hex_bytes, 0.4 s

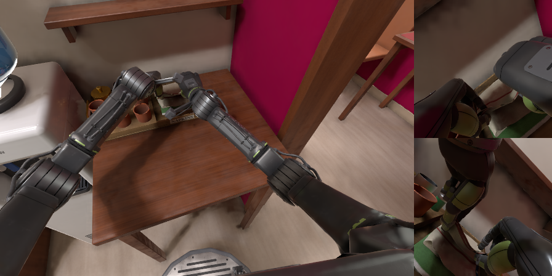R -91 468 592, -19 77 60, -36 -63 69, 0, tips 15 36 124, 16 58 125, 6 44 72, -10 40 65, -21 39 58. L -168 468 563, 5 97 25, 16 24 -96, 0, tips 16 -39 123, 16 -55 124, 6 -43 67, -10 -41 61, -22 -40 56. Base. Head -8 52. Camera 534, 0 79 61, 100 0 0

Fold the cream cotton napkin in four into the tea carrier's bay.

7FF7B76FF800800800E1B7FF7EA8018098108048007F28088008008007FA7F480C8338A7738800800800E097FE84D80A7FD7C380280080381180280480E7F480180F800800800800800
